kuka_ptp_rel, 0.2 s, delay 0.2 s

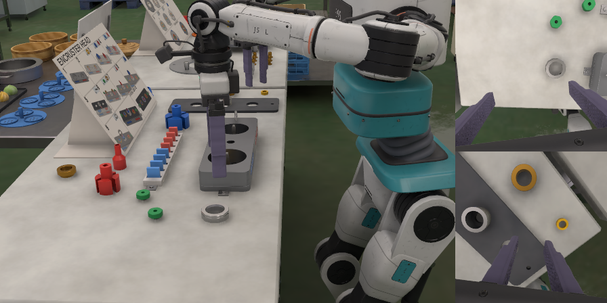R joints 72 101 -76 126 -89 85 -94, 293 -434 66, 0 1 -100, -87 -50 -1, 44. L joints 113 61 -103 97 102 -96 35, 461 350 173, 1 0 -100, 0 -100 0, 128. Torso joints 359. Base. Camera 503 1373 633, -6 -91 -41, -100 8 -4

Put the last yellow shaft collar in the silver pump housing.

R: PTP_REL {A1 -0.76, A2 2.36, A3 -1.10, A4 -0.97, A5 0.05, A6 -1.82, A7 -3.33}
